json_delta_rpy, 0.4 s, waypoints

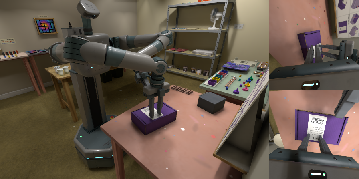R 717 -72 84, 0 0 -100, 28 96 0, 40. L 630 15 123, 72 -21 -67, 64 -19 74, 6. Base. Camera 1040 -570 524, -61 65 -45, 74 67 -3

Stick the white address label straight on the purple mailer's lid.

{"right": {"position": {"x": -32.5, "y": 9.4, "z": 4.3}}, "left": {"position": {"x": 32.5, "y": 96.4, "z": 34.3}, "rotation": {"roll": 3.5, "pitch": 12.6, "yaw": 0.1}, "grip": 0.06}, "base": {"forward": -0.2, "left": 0.0, "turn_left": 0.0}}
